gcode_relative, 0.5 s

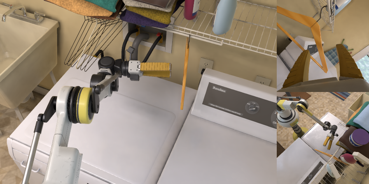R 804 -9 276, 32 -95 3, -49 -14 86, 86. Camera -28 -270 1133, 59 29 -75, 43 -90 -1

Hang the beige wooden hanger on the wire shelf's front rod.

G91 G1 X-85.1 Y31.1 Z-0.8 A0.0 B-0.2 C7.6 S111.0
